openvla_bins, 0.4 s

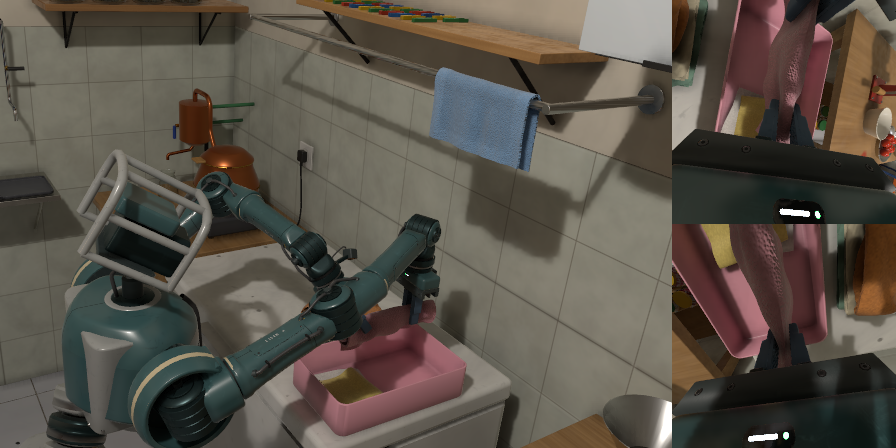R 166 206 1551, -9 92 38, -49 -37 79, 16. L 56 219 1486, 54 79 29, 50 -2 -87, 16. Base. Camera 927, 8 -92 -39

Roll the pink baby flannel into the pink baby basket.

128 128 128 128 128 128 33 128 128 128 128 128 128 34 129 88 128
